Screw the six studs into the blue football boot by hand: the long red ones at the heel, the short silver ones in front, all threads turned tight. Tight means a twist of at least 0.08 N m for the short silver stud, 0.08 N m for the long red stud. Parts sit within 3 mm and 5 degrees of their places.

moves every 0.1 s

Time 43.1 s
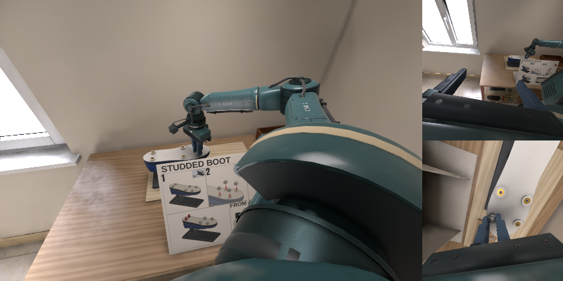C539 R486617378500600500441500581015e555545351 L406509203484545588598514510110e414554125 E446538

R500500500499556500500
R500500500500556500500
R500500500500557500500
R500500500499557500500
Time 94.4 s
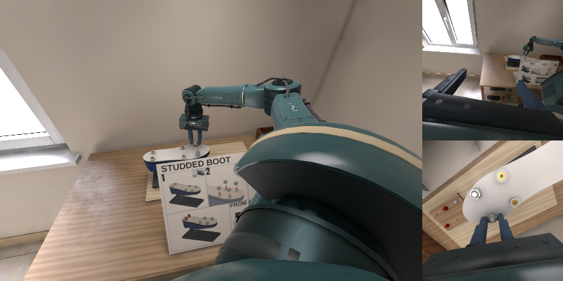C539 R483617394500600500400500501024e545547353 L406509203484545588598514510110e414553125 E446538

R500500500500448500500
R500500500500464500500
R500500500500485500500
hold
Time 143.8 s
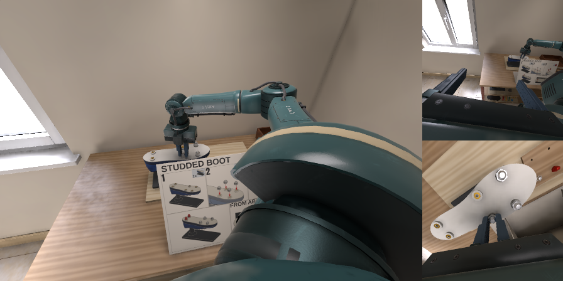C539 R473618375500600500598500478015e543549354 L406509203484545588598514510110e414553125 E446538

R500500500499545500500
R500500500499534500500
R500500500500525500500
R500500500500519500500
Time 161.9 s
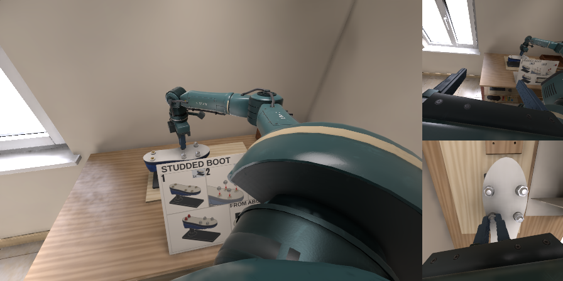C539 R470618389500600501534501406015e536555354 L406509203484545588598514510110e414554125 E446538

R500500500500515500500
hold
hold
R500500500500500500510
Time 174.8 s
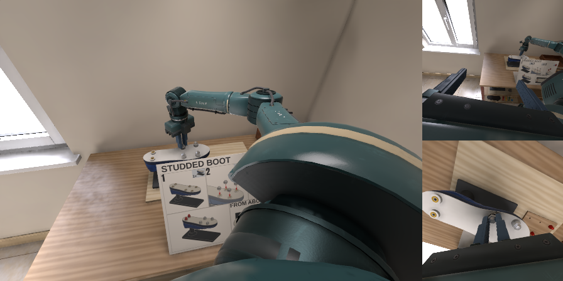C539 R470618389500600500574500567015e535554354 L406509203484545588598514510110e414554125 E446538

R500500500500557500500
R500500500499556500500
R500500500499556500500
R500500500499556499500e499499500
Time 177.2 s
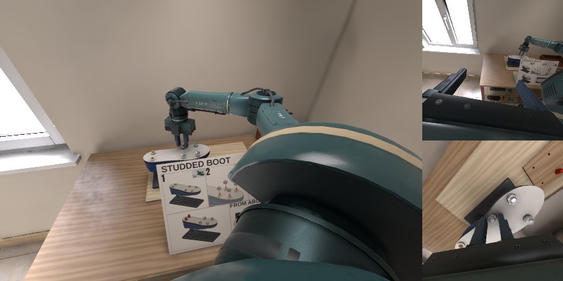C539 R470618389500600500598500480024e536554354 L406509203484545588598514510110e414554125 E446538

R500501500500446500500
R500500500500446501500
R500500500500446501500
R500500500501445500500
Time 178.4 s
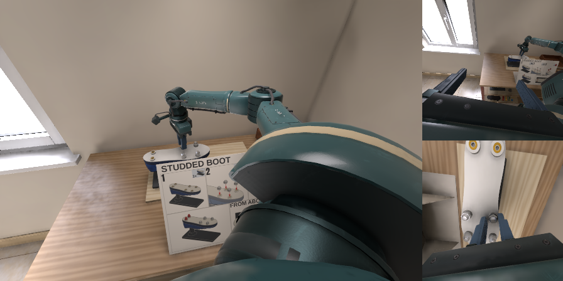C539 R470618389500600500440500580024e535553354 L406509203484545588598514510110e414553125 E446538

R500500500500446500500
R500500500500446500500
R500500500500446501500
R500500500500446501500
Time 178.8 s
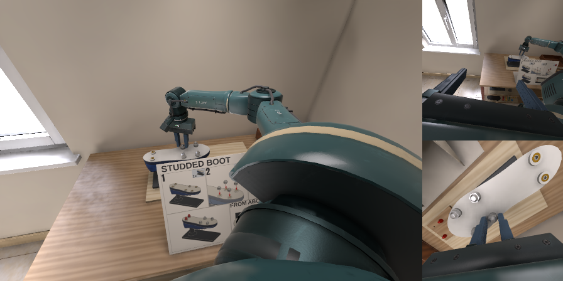C539 R470618389500600500401500512024e535553354 L406509203484545588598514510110e414553125 E446538

R500500500501446500500
R500500500501445500500
R500500500501447500500
R500500500500464500500
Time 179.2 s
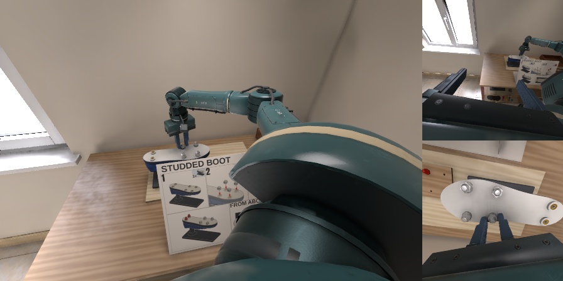C539 R470618389500600500422500437024e536553354 L406509203484545588598514510110e414553125 E446538

R500500500500486500500
hold
R500500500500500500500
hold
R500500500500500500484
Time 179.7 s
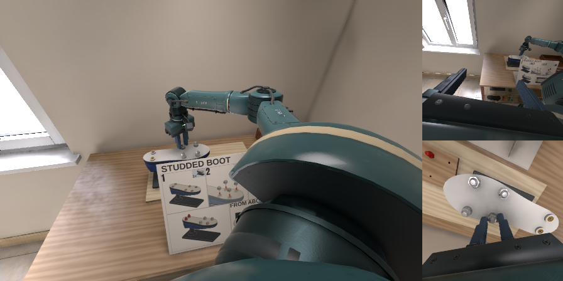C539 R470618389500600500431500428024e536553354 L406509203484545588598514510110e414554125 E446538

hold
hold
hold
R500500500500502500500
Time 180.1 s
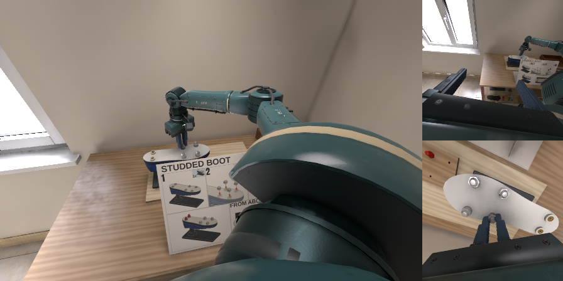C539 R470618389500600500431500428015e536553354 L406509203484545588598514510110e414554125 E446538

R500500500500518500500e499496501
R500500500500538500500
R500500500499549500500
R500500500499552500500
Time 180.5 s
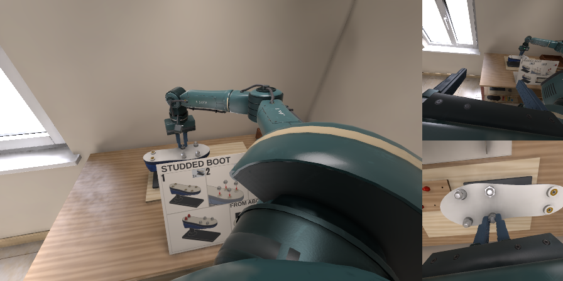C539 R470618389500600500403500475015e536552354 L406509203484545588598514510110e414553125 E446538

R500500500499553500500
R500500500499552500500
R500500500499552499500
R500500500499553499500
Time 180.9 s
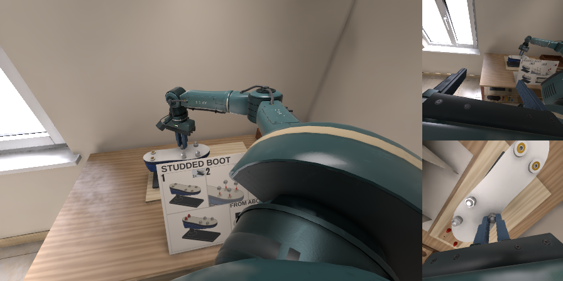C539 R470618389500600500414500551015e535552354 L406509203484545588598514510110e414553125 E446538

R500500500500552500500
R500500500500552500500
R500500500499552500500
R500500500499552500500
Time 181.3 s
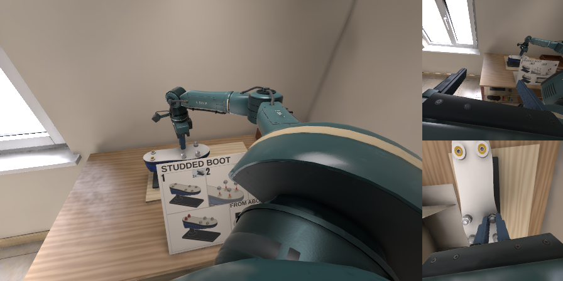C539 R470618389500600500475500597015e535553354 L406509203484545588598514510110e414553125 E446538

R500500500499553499500
R500500500499552499500
R500500500499552500500e501497500
R500500500500553500500
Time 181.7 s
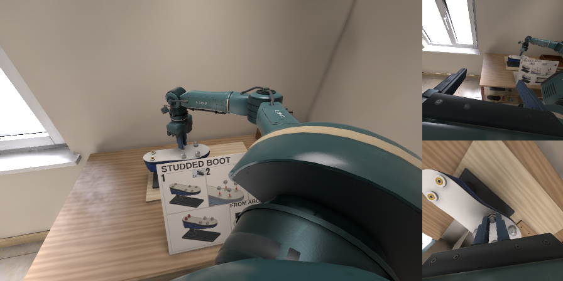C539 R470618389500600500550500587015e535553354 L406509203484545588598514510110e414554125 E446538

R500500500500553500500
R500500500499552500500
R500500500499552500500
R500500500499553500500
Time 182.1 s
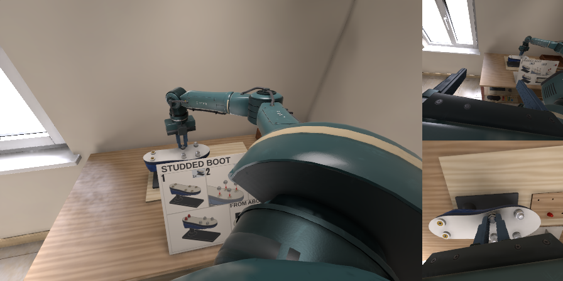C539 R470618390500600500596500527015e536554354 L406509203484545588598514510110e414554125 E446538

R500500500499552500500
R500500499499552499500
R500500499499552499500
R500500500499552500500
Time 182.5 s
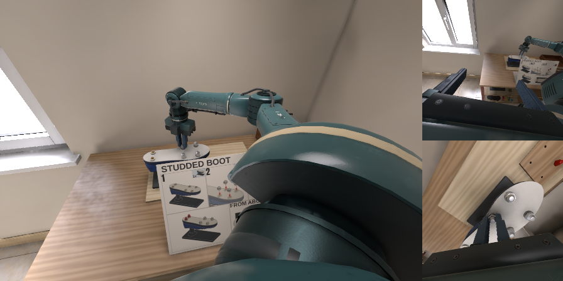C539 R470618389500600500587500452015e536554354 L406509203484545588598514510110e414554125 E446538

R500500500499545500500
R500500500499535500500
R500500500500525500500
R500500500500519500500
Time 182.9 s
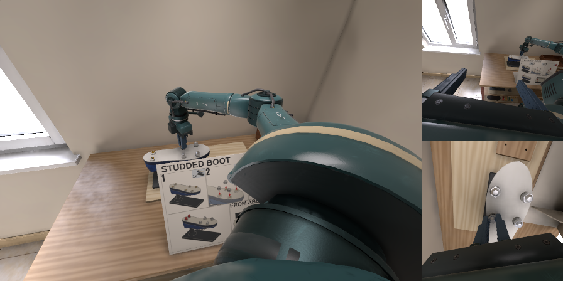C539 R470618389500600500556501417015e536555354 L406509203484545588598514510110e414554125 E446538

R500500500500513500500
R500500500500509500500
R500500500500506500500
hold
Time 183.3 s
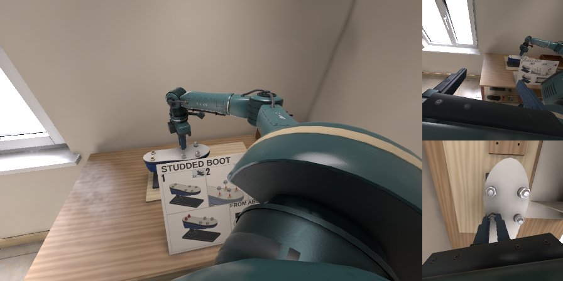C539 R470618389500600501546501411015e536555354 L406509203484545588598514510110e414554125 E446538

hold
R500500500500501500513
hold
hold
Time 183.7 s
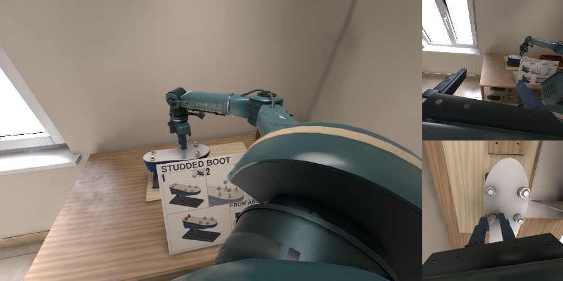C539 R470618389500600501545501411028e536555354 L406509203484545588598514510110e414554125 E446538

hold
R500499500
R500490500500498500500
R502477500500496500500
R517477502500491500500
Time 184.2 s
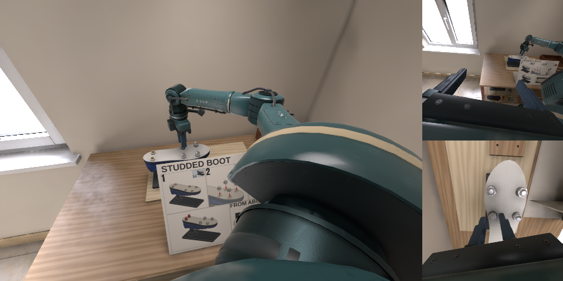C539 R470615389500600501547501411028e537554354 L406509203484545588598514510110e414554125 E446538

R535486506500484500500
R547494509500480500500
R551498509500478500500
R551500509500478500500
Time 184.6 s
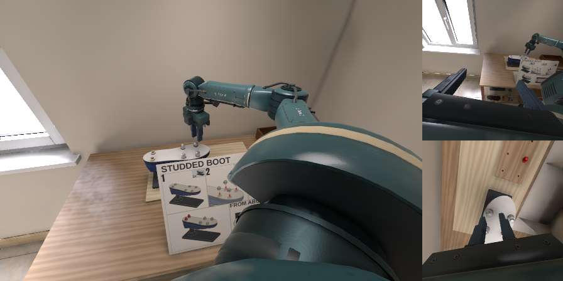C539 R488609392500600500569501428028e551550352 L406509203484545588598514510110e414554125 E446538

R551500509500478500500
R551500509500478500500
R551500508500479500500
R551500509500479499500
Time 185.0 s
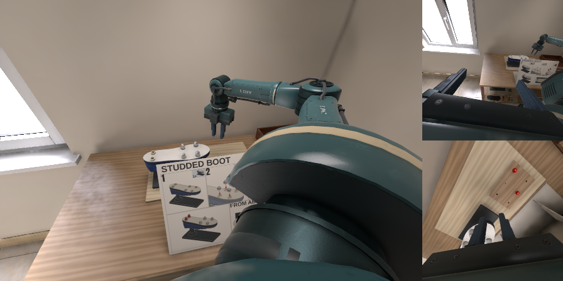C539 R507610396499600500587500450028e566545346 L406509203484545588598514510110e414554125 E446538

R551500509501478499500
R549503509501478500500
R549508508500479500500
R541521507500479500500
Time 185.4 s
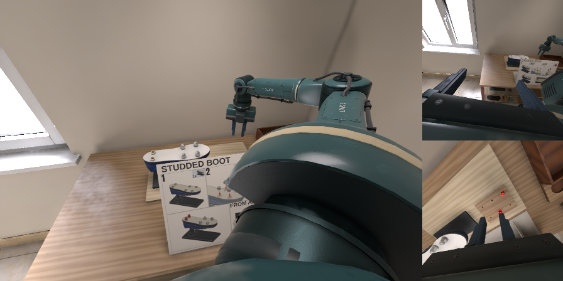C539 R529610400500600500598500481028e575540341 L406509203484545588598514510110e414554125 E446538

R532534507500478500500
R519545504500479500500
R508550502501480500500
R502549501501487500500
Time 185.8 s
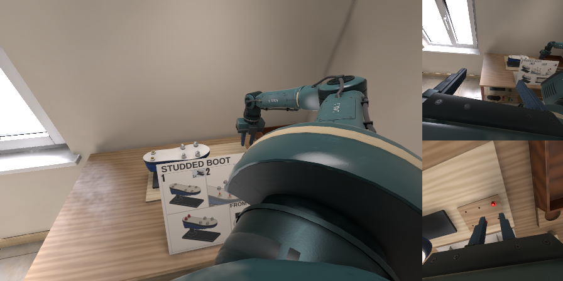C539 R541629402500600500599501515028e573542342 L406509203484545588598514510110e414554125 E446538

R500546500
R499537500
R500526500
R500513500
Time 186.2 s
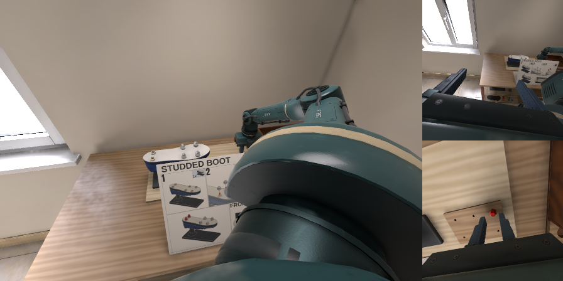C539 R541645402499600500598501519028e568548345 L406509203484545588598514510110e414554125 E446538

hold
R500500500
hold
hold
R500506500
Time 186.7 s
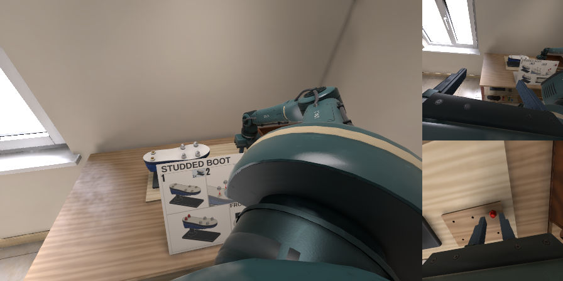C539 R541646402499600500598501519028e567549345 L406509203484545588598514510110e414554125 E446538

R501511500500499499500
R501514500
R500512500500500500500
R500509500
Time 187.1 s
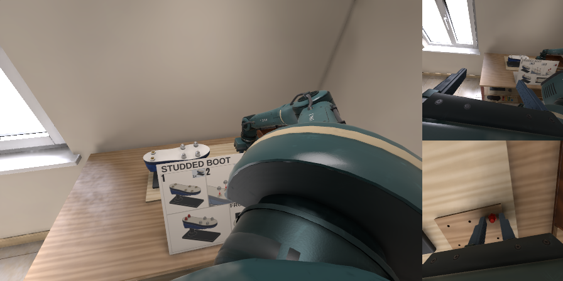C539 R542652402500600500598500520028e565551346 L406509203484545588598514510110e414554125 E446538

R499506500
Re497499502
hold
R500499500
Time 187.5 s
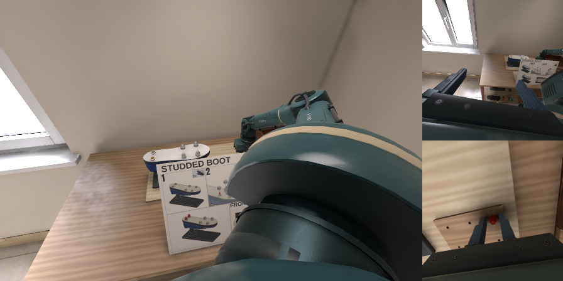C539 R541652402500600500598500520028e564551346 L406509203484545588598514510110e414553125 E446538

hold
R500500500500500500472
hold
R500500500
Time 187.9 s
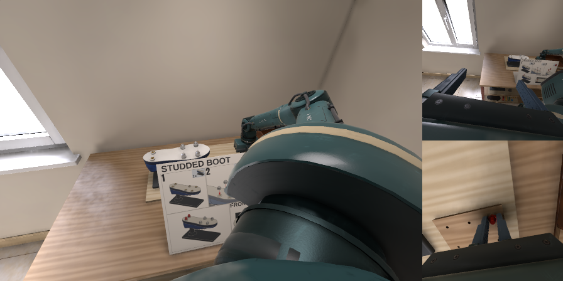C539 R541652402500600500598500520016e564551346 L406509203484545588598514510110e414553125 E446538

hold
hold
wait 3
R500488500
R500475500
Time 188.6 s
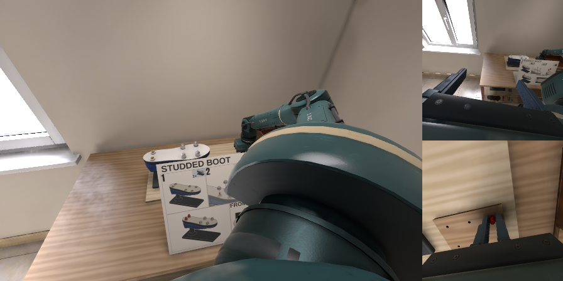C539 R542651401500600500598500520015e565550346 L406509203484545588598514510110e414553125 E446538

R500461500
R501451499500498500500
R501446499500488500500
R499444499500476500500
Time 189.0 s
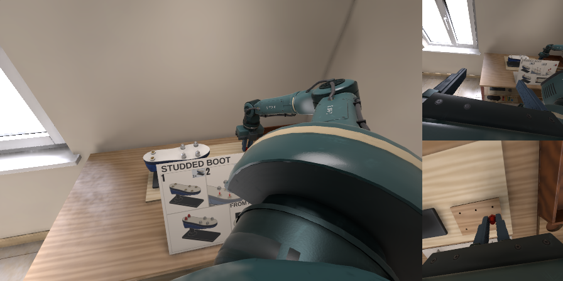C539 R542631402500600501596500527015e573542342 L406509203484545588598514510110e414553125 E446538

R492446498499466500500
R483450495499460500500
R469464491500458500500
R456479487500458500500
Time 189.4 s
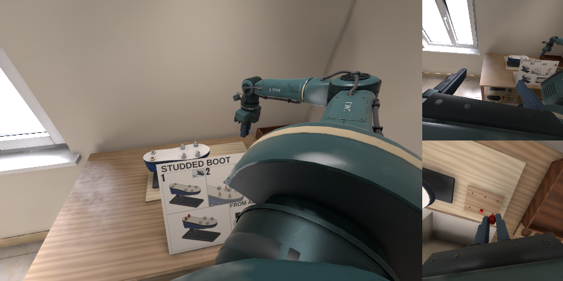C539 R534610400500600500568500574015e576539339 L406509203484545588598514510110e414553125 E446538

R448491485500458499500
R446498485500458500500
R445500484500458500500
R446501484500458500500
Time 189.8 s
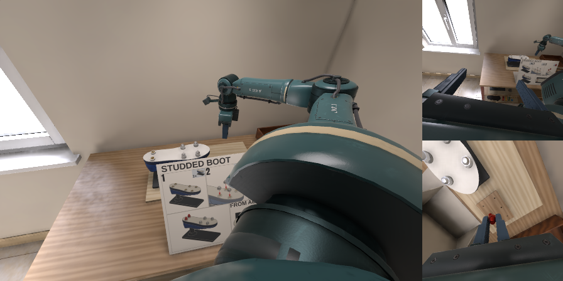C539 R515608394500600500519500598015e568543345 L406509203484545588598514510110e414553125 E446538

R445500484500458500500e471510515
R446500485500458501500e468508514
R446500485500458501500
R447501484500459500500
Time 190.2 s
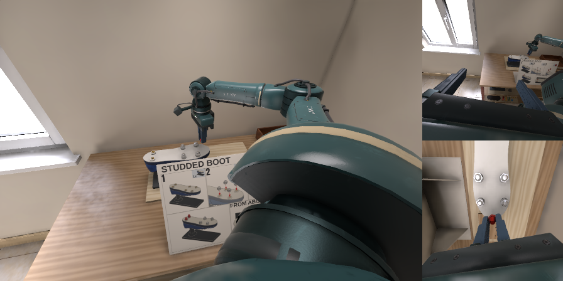C539 R491608387500600500457500590015e554548351 L406509203484545588598514510110e414554125 E446538

R447500484501459500500
R446500485500459501500
R446500485500458501500
R446500484500458500500
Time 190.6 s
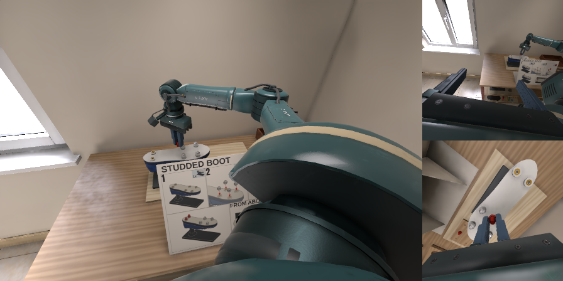C539 R465609380500600500409500541015e536552354 L406509203484545588598514511110e414554125 E446538

R449500484501460500500
R452500486501463501500
R463500489500471501500
R475500493500481500500
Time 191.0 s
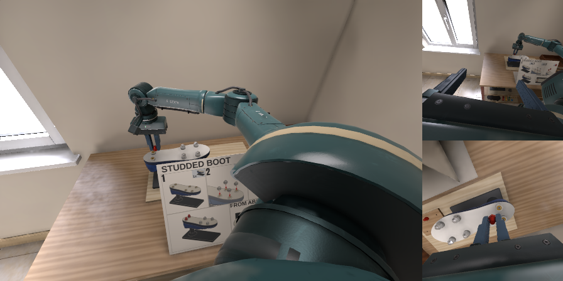C539 R445608374500600500401500489015e518553354 L406509203484545588598514511110e415554125 E446538

R488500497500490500500
R496500499
hold
hold
hold
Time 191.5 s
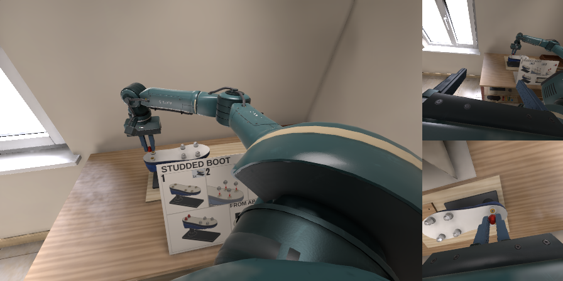C539 R442609373500600500402500480015e514554353 L406509203484545588598514510110e414554125 E446538

R500508500
R500515499
R500518499
R500515499
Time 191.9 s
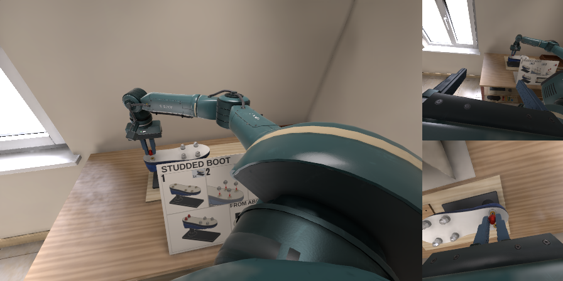C539 R442614373500600500402500480015e514556353 L406509203484545588598514510110e414554125 E446538

R500511500
R500508500
R500505500
R500504500
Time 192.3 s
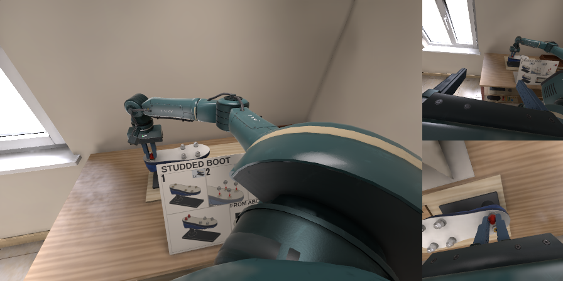C539 R442617373500600500402500480015e514557352 L406509203484545588598514510110e414554125 E446538

hold
hold
hold
R500501500500523500500
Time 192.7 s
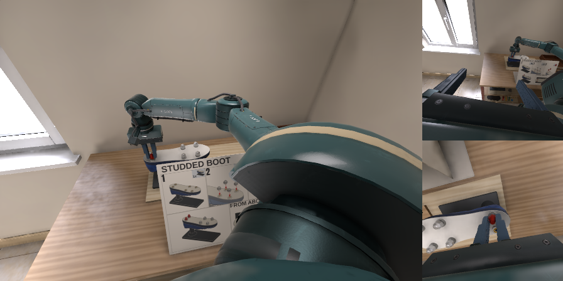C539 R442617373500600500401500484015e514557352 L406509203484545588598514510110e414554125 E446538

R500501500500547500500
R500501500500556500500
R500501500499556500500
R500501500499557499500e499499500
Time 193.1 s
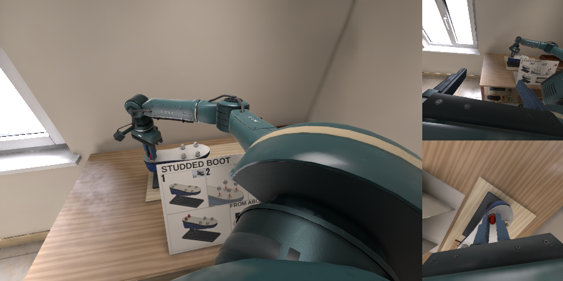C539 R442617373500600500421500561015e514558352 L406509203484545588598514510110e414554125 E446538

R500501500499556499500
R500501500500557500500
R500500500500556500500
R500500500499556499500
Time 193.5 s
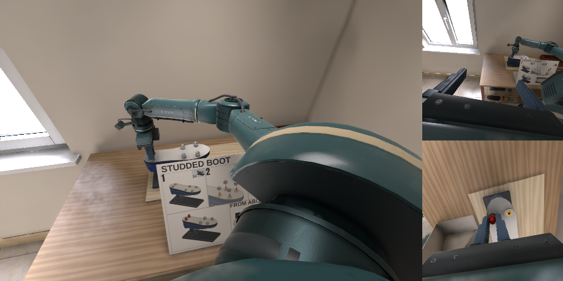C539 R442617373500600500482500598015e514558352 L406509203484545588598514510110e414554125 E446538

R500500500499557499500
R500500500499556500500
R500500500500556500500
R500500500499556499500
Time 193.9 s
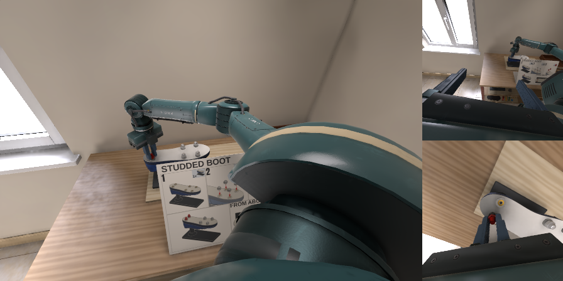C539 R442617372500600500561500579015e514559352 L406509203484545588598514510110e414554125 E446538

R500499501499556499500
R500499501499556499500
R500499501500556500500
R500499501500556500500
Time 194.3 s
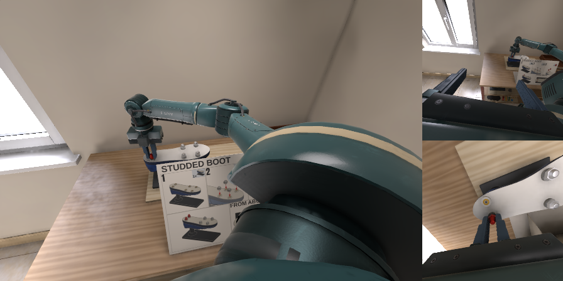C539 R442617372500600500600500498015e514561351 L406509203484545588598514510110e414554125 E446538

R500499501500556499500
R500499501500557499500
R500499501500557499500
R501498501500557499500
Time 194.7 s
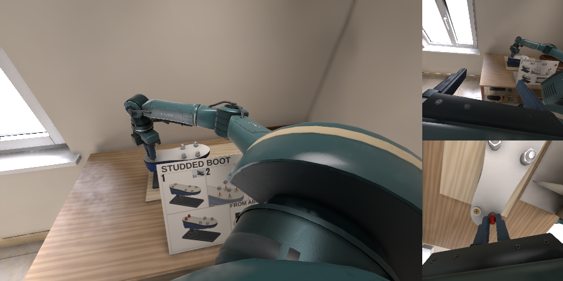C539 R441617372500600500564500424015e514562351 L406509203484545588598514510110e414554125 E446538

R501498501499553499500
R501498500499533500500
hold
hold
